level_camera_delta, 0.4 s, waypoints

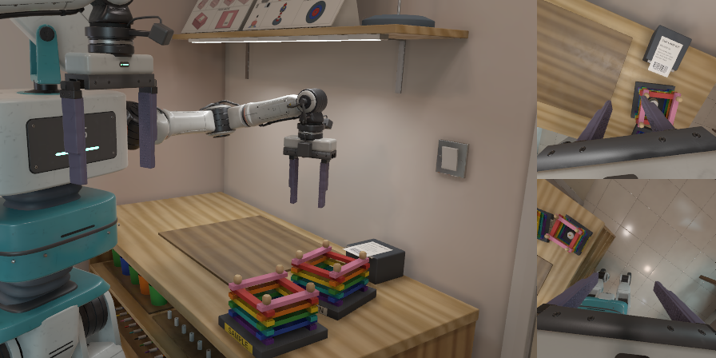R -225 166 765, 0 100 0, -49 0 -87, 128. L 113 359 1313, 0 100 0, 89 0 -45, 67. Base. Camera 572, 1 23 97, 100 -3 0

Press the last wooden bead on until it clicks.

R500500500 L498499502501500501561
